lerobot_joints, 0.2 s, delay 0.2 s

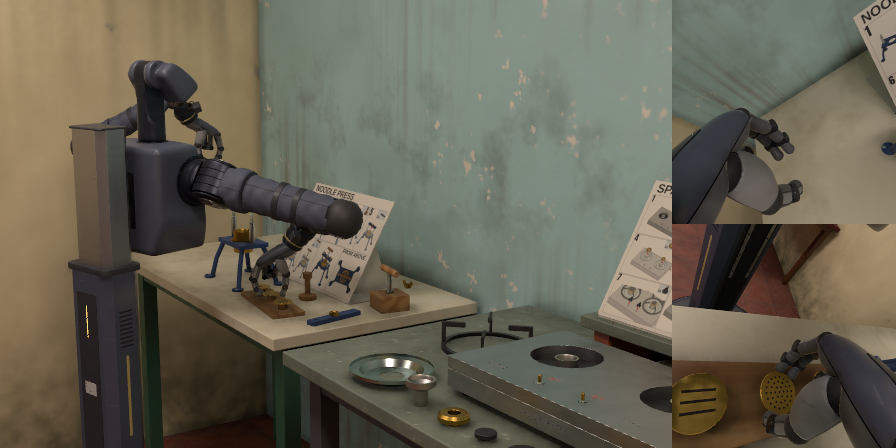R joints 58 70 -81 131 103 -65 -72, 277 -189 798, 0 0 -100, -54 84 0, 45, tips 15 16 124, 24 76 125, 6 76 125, -10 40 63, -21 39 57. L joints 96 68 -63 118 84 -90 39, 480 280 1094, 0 0 -100, -98 18 0, 31, tips 15 -24 124, 24 -70 126, 6 -70 125, -10 -40 66, -21 -39 59. Torso joints 615. Base. Camera -1532 -2046 1482, 73 66 -19, 67 -75 -1
{"right_j1.pos": 58.5, "right_j2.pos": 70.1, "right_j3.pos": -81.5, "right_j4.pos": 130.6, "right_j5.pos": 103.4, "right_j6.pos": -65.5, "right_j7.pos": -71.7, "right_grip.pos": 47, "right_thumb_x.pos": 14.9, "right_thumb_y.pos": 16.1, "right_thumb_z.pos": 124.2, "right_index_x.pos": 24.1, "right_index_y.pos": 76.2, "right_index_z.pos": 124.8, "right_middle_x.pos": 5.9, "right_middle_y.pos": 76.3, "right_middle_z.pos": 124.9, "right_ring_x.pos": -9.7, "right_ring_y.pos": 40.1, "right_ring_z.pos": 63.3, "right_little_x.pos": -21.1, "right_little_y.pos": 39.2, "right_little_z.pos": 57.1, "left_j1.pos": 96.4, "left_j2.pos": 68.1, "left_j3.pos": -63.0, "left_j4.pos": 117.6, "left_j5.pos": 84.0, "left_j6.pos": -89.5, "left_j7.pos": 38.6, "left_grip.pos": 32, "left_thumb_x.pos": 15.2, "left_thumb_y.pos": -24.0, "left_thumb_z.pos": 124.4, "left_index_x.pos": 23.8, "left_index_y.pos": -69.5, "left_index_z.pos": 125.7, "left_middle_x.pos": 5.9, "left_middle_y.pos": -69.9, "left_middle_z.pos": 125.4, "left_ring_x.pos": -9.8, "left_ring_y.pos": -40.1, "left_ring_z.pos": 65.6, "left_little_x.pos": -21.4, "left_little_y.pos": -39.3, "left_little_z.pos": 59.4, "t1.pos": 615.2, "forward.pos": 0.0, "left.pos": 0.0, "turn_left.pos": 0.0}

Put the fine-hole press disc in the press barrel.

{"right_j1.pos": 62.5, "right_j2.pos": 70.0, "right_j3.pos": -77.7, "right_j4.pos": 133.3, "right_j5.pos": 106.6, "right_j6.pos": -67.1, "right_j7.pos": -63.6, "right_grip.pos": 31, "right_thumb_x.pos": 14.9, "right_thumb_y.pos": 21.7, "right_thumb_z.pos": 123.7, "right_index_x.pos": 23.1, "right_index_y.pos": 73.8, "right_index_z.pos": 124.9, "right_middle_x.pos": 5.9, "right_middle_y.pos": 73.7, "right_middle_z.pos": 124.5, "right_ring_x.pos": -9.7, "right_ring_y.pos": 41.0, "right_ring_z.pos": 60.7, "right_little_x.pos": -21.3, "right_little_y.pos": 40.2, "right_little_z.pos": 55.1, "left_j1.pos": 96.3, "left_j2.pos": 68.1, "left_j3.pos": -63.0, "left_j4.pos": 117.6, "left_j5.pos": 84.0, "left_j6.pos": -89.5, "left_j7.pos": 38.5, "left_grip.pos": 31, "left_thumb_x.pos": 15.3, "left_thumb_y.pos": -24.0, "left_thumb_z.pos": 124.4, "left_index_x.pos": 23.8, "left_index_y.pos": -68.7, "left_index_z.pos": 125.2, "left_middle_x.pos": 6.0, "left_middle_y.pos": -69.9, "left_middle_z.pos": 125.4, "left_ring_x.pos": -9.9, "left_ring_y.pos": -40.2, "left_ring_z.pos": 66.3, "left_little_x.pos": -21.3, "left_little_y.pos": -39.1, "left_little_z.pos": 59.7, "t1.pos": 615.2, "forward.pos": 0.0, "left.pos": 0.0, "turn_left.pos": 0.0}
